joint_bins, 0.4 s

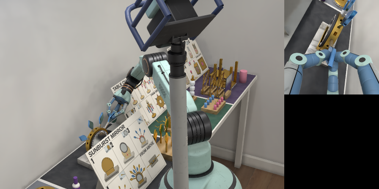R joints 40 60 63 44 92 -49, 513 -217 183, 7 81 -59, 100 -9 -1, 3, tips 0 -11 145, 5 7 143, -5 7 143. Torso joints 322. Base. Camera -514 1253 1153, 45 -78 -43, -87 -50 -1

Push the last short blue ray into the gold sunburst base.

123 127 138 130 118 125 46 128 128 128 128 128 128 128 128 128 128 128 128 128
